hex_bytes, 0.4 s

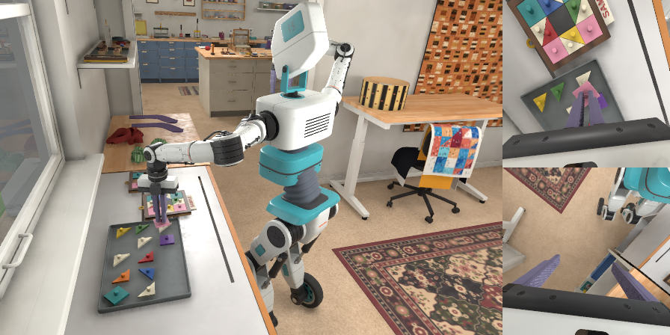R 181 406 1807, 0 100 0, -70 0 -72, 128. L -292 717 1016, 0 100 -1, 100 0 -3, 11. Base. Camera 786, 2 44 90, 100 -5 0

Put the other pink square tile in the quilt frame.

800800800800800800000CA36737FE8068168AAFFF800800800
